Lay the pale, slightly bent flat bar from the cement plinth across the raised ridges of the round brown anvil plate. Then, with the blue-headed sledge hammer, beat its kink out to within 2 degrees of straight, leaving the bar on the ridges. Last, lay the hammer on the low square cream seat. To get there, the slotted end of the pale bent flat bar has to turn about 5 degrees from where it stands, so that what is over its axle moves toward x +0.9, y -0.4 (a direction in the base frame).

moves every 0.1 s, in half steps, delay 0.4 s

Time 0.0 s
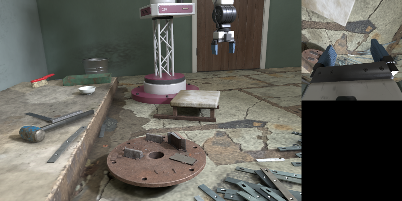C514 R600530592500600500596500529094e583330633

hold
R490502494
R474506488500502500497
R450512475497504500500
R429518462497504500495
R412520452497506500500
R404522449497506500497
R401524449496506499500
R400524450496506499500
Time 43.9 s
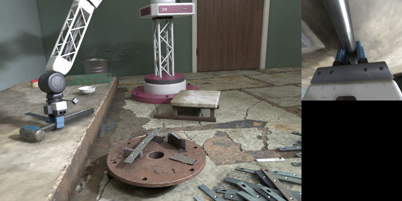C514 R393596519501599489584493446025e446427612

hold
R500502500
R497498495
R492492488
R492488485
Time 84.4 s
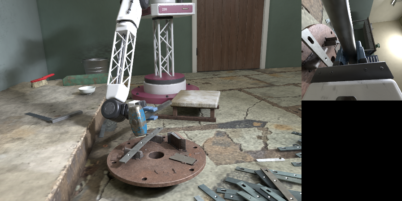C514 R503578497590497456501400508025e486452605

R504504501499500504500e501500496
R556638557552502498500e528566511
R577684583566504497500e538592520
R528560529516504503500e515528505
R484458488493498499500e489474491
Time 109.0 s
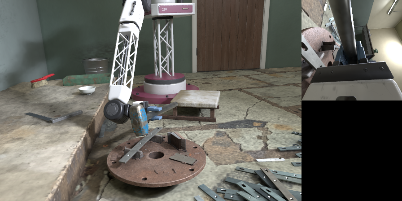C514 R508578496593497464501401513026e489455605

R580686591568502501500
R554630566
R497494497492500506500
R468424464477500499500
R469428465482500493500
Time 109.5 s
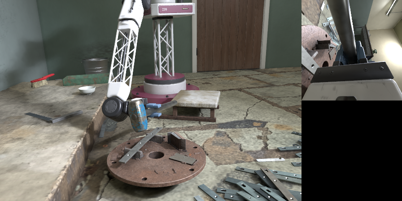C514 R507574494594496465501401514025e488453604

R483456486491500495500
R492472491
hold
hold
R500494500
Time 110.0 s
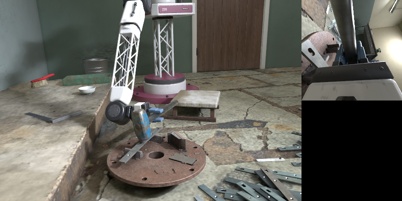C514 R509580497593496464499400508027e489457605

R498490499490500505500
R498490499489500506500
R485452484472500508500
R466402465451498508500
R485454484475498507500
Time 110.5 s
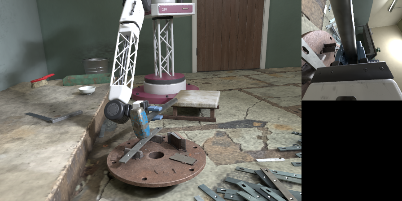C514 R509578496593496464499400508026e489455604

R535584536526500507500
R575690584565502501500
R551626557545502500500
R497494497496502502500
R471426469476500500500
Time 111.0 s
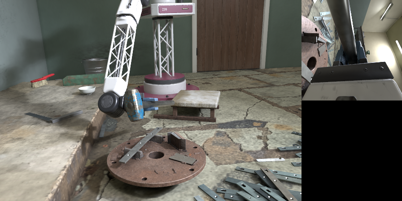C514 R506570493594495466503403523025e487449603

R468418467474498499500e482460484
R482450484484498500500e488478490
R492472491e494486492
Re498492493
hold
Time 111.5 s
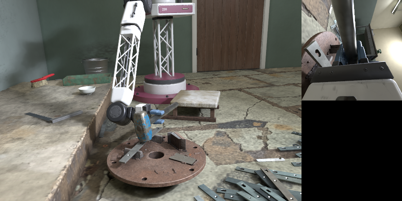C514 R510582498593499464503401510027e490457605

hold
hold
hold
R500492500492500503500
R501490498
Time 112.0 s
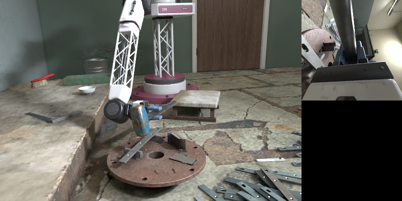C514 R508578496594497465501401513026e489455605

hold
R501492498493500505500
hold
R500494500
R494482495489500504500
R473434476473500503500
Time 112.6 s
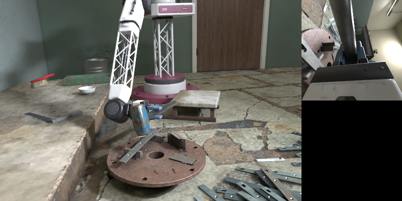C514 R509577496594496465501401514026e489455604

R465416470470500501500
R506512508509500502500
R562648569556502503500
R573674584562502501500
R520546523509502505500
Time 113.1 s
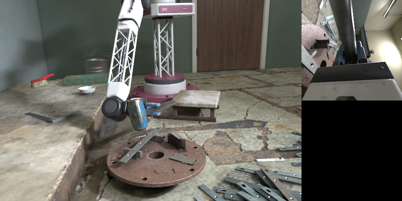C514 R505570494593493465501403522026e488452604

R477450475494500495500
R468418464488498492500e482464484
R477438477490498494500e486472488
R489462488491500498500e492482491
Re497492495
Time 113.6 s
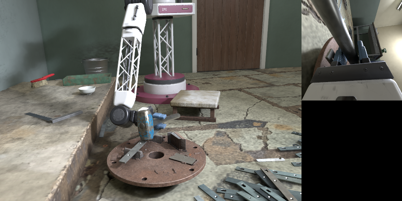C514 R513590502593503463504400502032e491459606

hold
R500492500490500505500
hold
R498492499492500506500
hold
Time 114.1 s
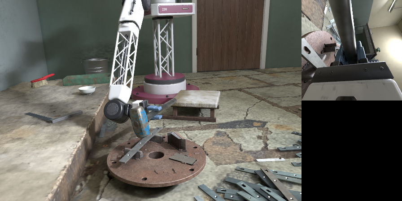C514 R508578497593496464498400507026e488454604

R498490496490500505500
R485448481472500505500
R468402464455498506500
R492468488483500507500
R543602542534500506500
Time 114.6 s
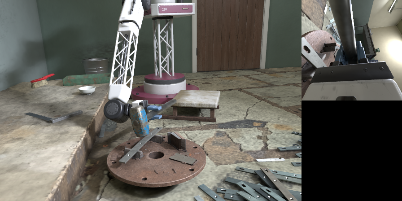C514 R508578497593496464500400509026e488454604

R579694589568502504500
R542604550533502505500
R492478491490500502500
R468422467479500497500
R471426469480500496500
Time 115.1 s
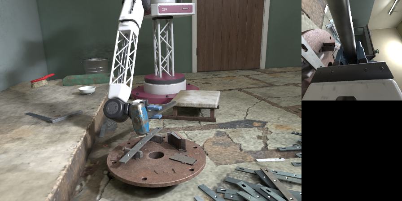C514 R511583500594499465501400503025e488453604

R483454486486500498500
R494476492
hold
hold
hold
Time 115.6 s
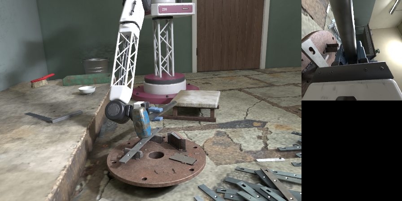C514 R509579498593497464502401512026e489455605

hold
R478436476472498502500e486472488
R465402464459498501500e481458486
R498486496496500505500e497490495
R555632561549500505500e525558511
R577688591567502502500e537590519
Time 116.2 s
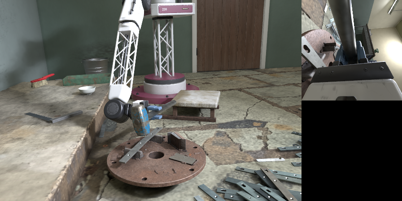C514 R508578497593497464501401512026e488454604

R528568532517504504500e513532506
R482462481495500496500e489480491
R468418467488498492500e481464486
R474432475488498495500e485470490
R488460487489500498500e491480492
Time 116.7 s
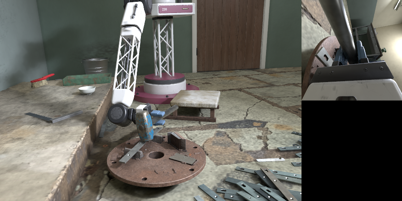C514 R513589502593502465503400501032e491459606

R494482495e495490493
R502494501e498496496
Re498496496
R501492498
R500492500492500506500
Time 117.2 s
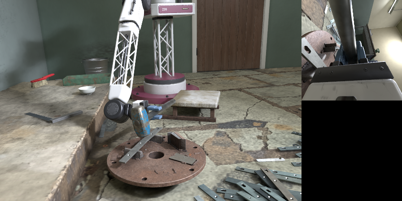C514 R508578497594497465500400510026e488454604

R494480495485500505500
R477430475465502507500
R472412468458502506500
R507504501498502506500
R555634556546502505500
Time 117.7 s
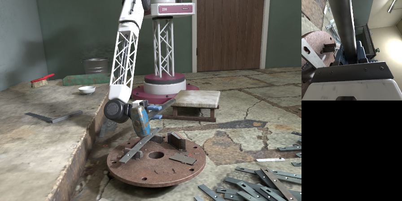C514 R508577497593496464499400509026e488454604

R572686581567502502500
R526574528522502506500
R483460480490500499500
R468416464480498496500
R474430475483498496500
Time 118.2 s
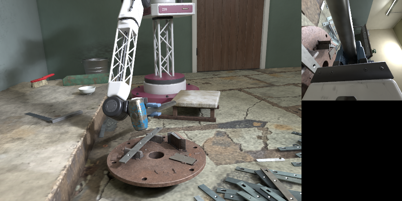C514 R510580498593498464501400507025e489454604

R487460491489498498500
hold
hold
hold
R500492497490502505500
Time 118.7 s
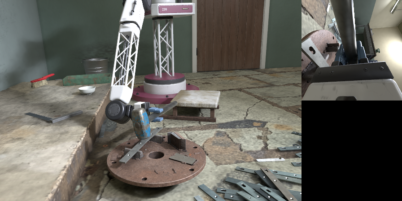C514 R509579497593498463503401512027e489454605

hold
R500492500490500505500
hold
hold
R483436477475498502500
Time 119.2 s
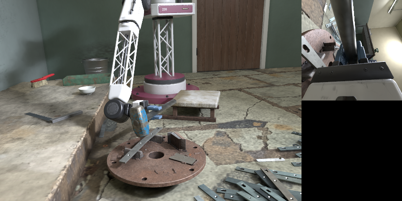C514 R508578497593496463501401512027e488453604

R474402466463498500500
R504486495496500502500
R557632560546500505500
R574690588568502504500
R526570528527502502500
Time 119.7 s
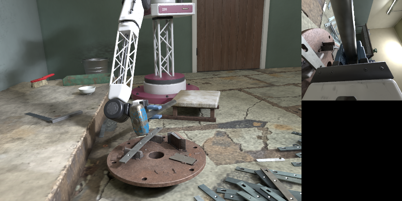C514 R507575496593494464500401517027e488452604

R480456474484500500500
R466418463476498495500e482470487
R476434476480498496500e486474488
R489462491e492482491
Re497488495
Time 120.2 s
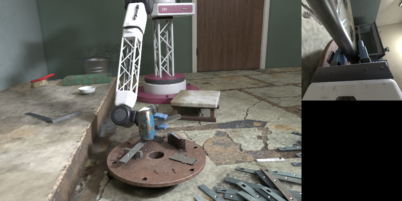C514 R514590502593504463504400499033e491458606

R500492500
hold
R500492497490500505500
R486456485476500506500
R467402468458500503500
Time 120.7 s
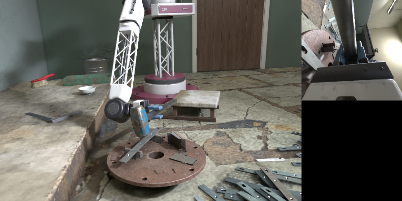C514 R509577497593496464500401511027e489453604

R483446483478502504500
R535580536527500505500
R578694587567502505500
R549628556544502504500
R492488488492500503500
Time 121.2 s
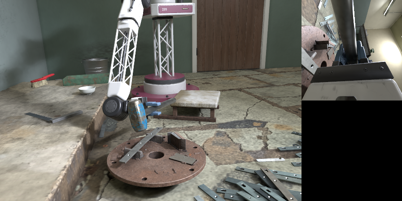C514 R506569494593491464499403522027e487449603

R466422463474498499500
R471422469476500497500e483466486
R485454487483500498500e491478489
Re495488493
R498488496
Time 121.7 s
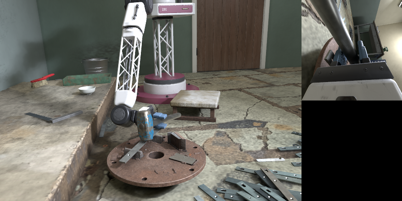C514 R513589502593503462503400499032e491457605

R502494501
hold
R494474492485500505500
R476424476468498504500
R473416476465498504500
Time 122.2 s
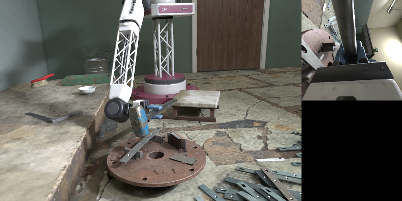C514 R509577497593496463500401511027e489453604

R514522515506500505500
R564656569554502508500
R569672579563502504500
R514540515514502502500
R474442469480500499500
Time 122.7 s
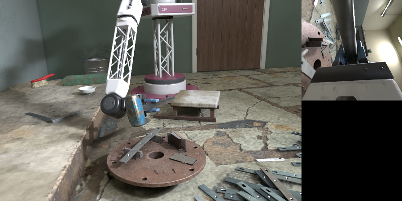C514 R506568494593491464500403522027e487447603

R466426463482498493500
R479442482489498491500
R491462492491500498500
R497478495
R500492500495500503500
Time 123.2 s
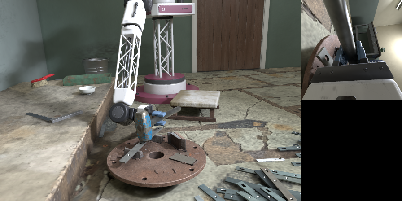C514 R511584500593501462504400506026e490455605

hold
R500492497489500506500
R500494497488500508500
R494472492481500507500
R476420476459500504500
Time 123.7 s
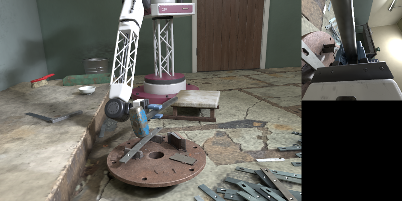C514 R509577497593496463498400507027e489452604

R478422476461498506500
R517534514506498508500
R561658564552500508500
R565674575559502506500
R517546514513502506500
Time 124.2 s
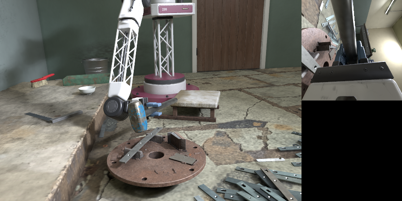C514 R507571496593492463500402520027e488449603

R477446472480500501500e488478490
R468414464474500496500e481464486
R477434480480500496500e486470488
R491462492e492480491
R495480493492500503500e497490492
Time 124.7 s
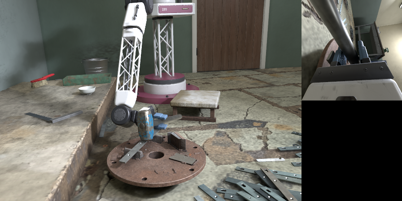C514 R514590502593505463505400501032e491458606

Re498498496
hold
R500490497492500503500
R485450484477498502500
R467400468462498501500
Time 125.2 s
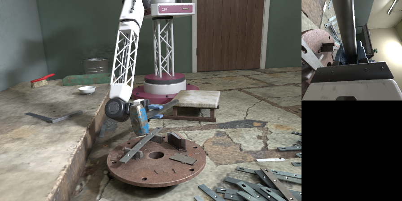C514 R509577497593497463502401514027e489452604

R488456487487500502500
R540592540536500505500
R579696589567500505500
R545612549539500504500
R489476482489500504500
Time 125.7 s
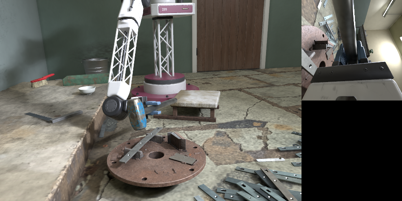C514 R506568495593491464500403524027e487448603

R466420460474500496500
R471424469477500496500
R485456490484500500500
hold
R498490499
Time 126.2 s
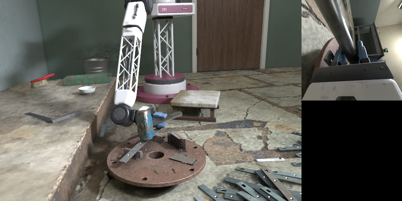C514 R513586501593502464504400503027e491456605

hold
R500492497490500505500
hold
hold
R481436479472500502500e489470488
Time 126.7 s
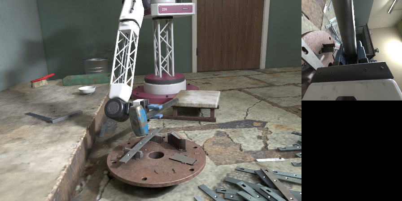C514 R509577498593496464500401510027e489452604

R471404469460498500500e483458486
R504492501496498505500e501494493
R560640562549500508500e528560511
R575686584567502505500e537588519
R522560524521502503500e510534504
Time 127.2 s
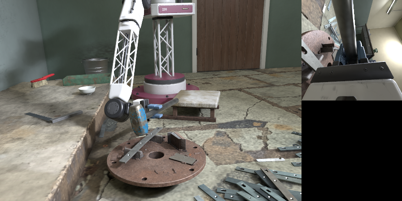C514 R508574497593493464499401516027e488451604

R477446472482500500500e488480490
R468414461474500496500e481466486
R479436479483500496500e486474488
R489464491489500498500e492484491
R494482495493500502500e495492493
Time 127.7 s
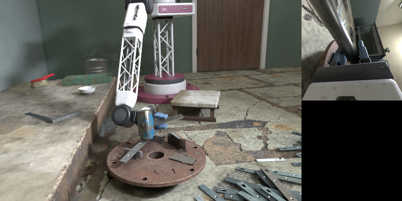C514 R514590503593503464503400499033e491458605

Re498496496
hold
R500488497
R486450480476500506500
R468400461456500504500
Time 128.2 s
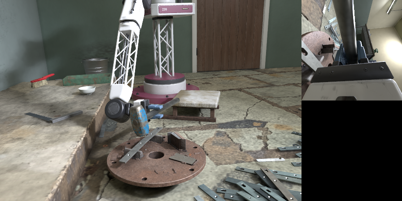C514 R509577497593495464499401511027e489453604

R489458482482500506500
R540594540533500508500
R579696589567500505500
R543612551540502503500
R490478484490502502500
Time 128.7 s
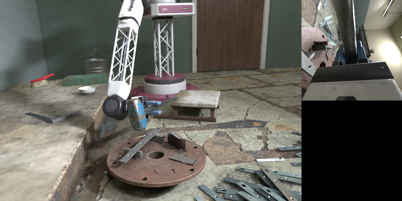C514 R506568494593491465499403523027e487449603

R466418460474500496500
R471426472476498497500
R486456488484498500500
hold
R500490497495500503500
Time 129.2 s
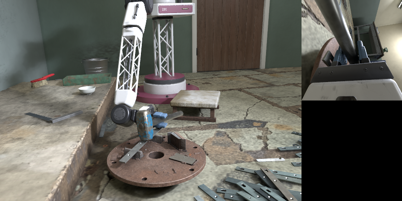C514 R513586501593502463503400503027e491457605

hold
hold
R480438477470500503500e488472490
R468406467458500503500e483460486
R500490497493500505500e498494493
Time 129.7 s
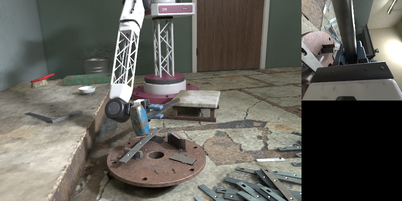C514 R510577497593496464499401510027e489453604

R555632559547500507500e526560510
R576688587568502504500e537592519
R526568528524502503500e512538505
R497488492496500505500
hold
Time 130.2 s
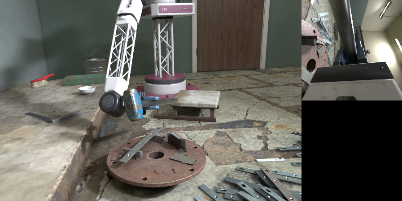C514 R506567493593492465501403524025e488448603

R505504507
hold
hold
R491464489486500501500
R480436480476500500500
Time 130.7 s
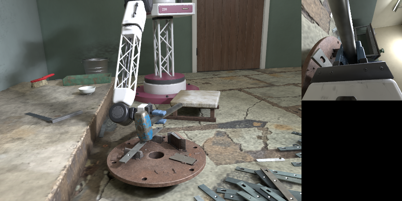C514 R513584501594500465501400504025e491456605

R480440477476500503500
hold
hold
R500494500
hold
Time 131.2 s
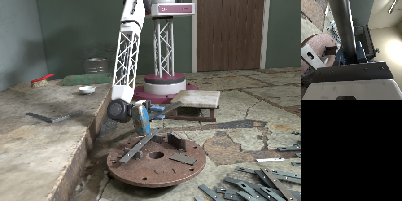C514 R510577498593496464500401513025e490453604

R488464484482500503500
R467414458463500503500
R478448470476500503500
R527568524524500505500
R575688584567500505500
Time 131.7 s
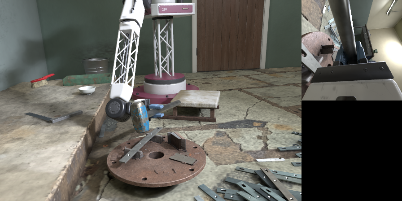C514 R510576498593495465499401513025e489452604

R555636561546504505500
R498488496493500505500
hold
R505506510
hold
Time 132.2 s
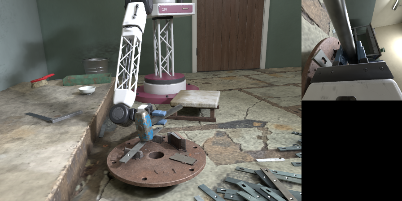C514 R513585501593498465499400504026e491458605

hold
R489468488487502502500
R480442480477504502500
R481446479478502504500
R494474492
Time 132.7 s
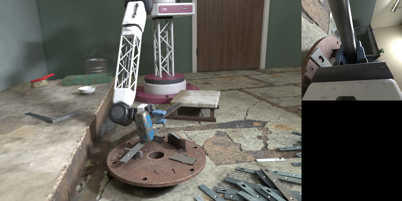C514 R513584500594499465500400504025e491457605

hold
R498494499493502502500
R498490496
hold
R492488501490500505500
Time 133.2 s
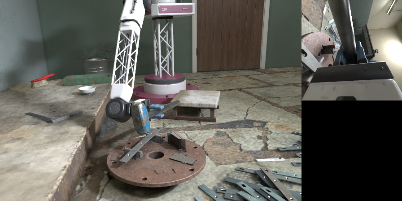C514 R510577498593495465499401511025e490453604

R472480502488500505500
R446468504483500504500
R425458507480500504500
R413452509476500503500
R408448508477500502500
